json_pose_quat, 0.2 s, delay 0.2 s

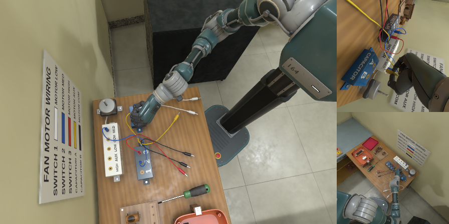R 497 -295 99, 61 -63 -49, 69 72 -6, 0, tips 18 35 106, 19 56 108, 7 45 63, -10 43 56, -22 42 50. Base. Camera 578 -34 865, -25 -22 -94, -77 64 6
{"arm": {"position": [0.497, -0.295, 0.099], "rotation": [0.456, 0.307, 0.807, -0.214], "gripper": 0.000, "thumb": [0.018, 0.035, 0.106], "index": [0.019, 0.056, 0.108], "middle": [0.007, 0.045, 0.063], "ring": [-0.010, 0.043, 0.056], "little": [-0.022, 0.042, 0.050]}, "base": [0.000, 0.000, 0.000]}

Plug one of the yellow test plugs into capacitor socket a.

{"arm": {"position": [0.497, -0.295, 0.085], "rotation": [0.464, 0.311, 0.800, -0.219], "thumb": [0.019, 0.040, 0.104], "index": [0.020, 0.051, 0.105], "ring": [-0.010, 0.042, 0.056]}}
